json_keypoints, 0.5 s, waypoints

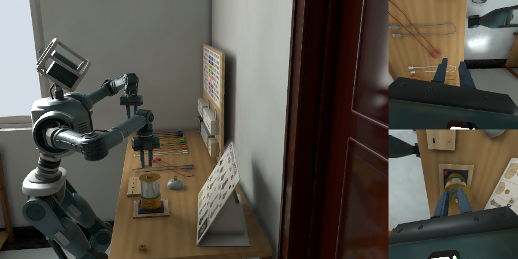R 411 -232 196, 0 0 -100, 96 26 0, 21. L 340 231 281, 0 0 -100, -97 26 0, 27. Base. Camera 440 -1783 805, 11 95 -29, 99 -12 -1
{"right": {"points": [412.0, -232.7, 316.3, 391.7, -237.6, 196.3, 431.2, -226.7, 196.2]}, "left": {"points": [340.4, 230.6, 401.0, 317.7, 237.0, 281.0, 362.7, 224.9, 280.9]}, "base": [0.0, 0.0, 0.000]}

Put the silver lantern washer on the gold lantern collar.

{"right": {"points": [421.6, -269.2, 307.6, 405.9, -273.6, 187.6, 437.8, -265.1, 187.6]}, "left": {"points": [340.4, 230.5, 401.0, 317.7, 237.0, 281.0, 362.8, 224.9, 280.9]}, "base": [-0.2, 0.1, 0.000]}
